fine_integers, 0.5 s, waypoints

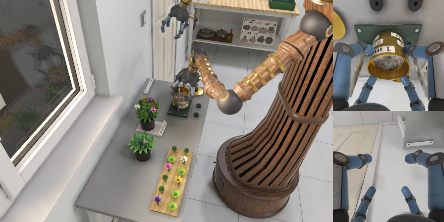R 676 -400 339, 35 -9 -93, 82 51 26, 111, tips 0 -65 178, 64 0 178, 0 66 179, -65 0 178. L 594 -27 113, 29 -6 -96, -52 83 -21, 98, tips 0 59 178, 58 1 178, 0 -59 178, -59 0 178. Camera 617 1286 1098, 4 -75 -66, -100 -6 2
67593,-39985,33861,13899,24136,1391,11055,0,-6463,17839,6446,-7,17842,-6,6551,17916,-6470,34,17835,59417,-2701,11304,-8288,27481,-2033,9763,0,5866,17836,5827,63,17829,-17,-5857,17836,-5872,9,17845

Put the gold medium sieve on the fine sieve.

67601,-39930,33871,13899,24136,1386,10980,0,-6514,17843,6480,-8,17847,-6,6541,17924,-6504,44,17839,59421,-2700,11229,-8447,27450,-2076,9968,0,5968,17840,5931,52,17827,-18,-5977,17844,-5985,4,17849
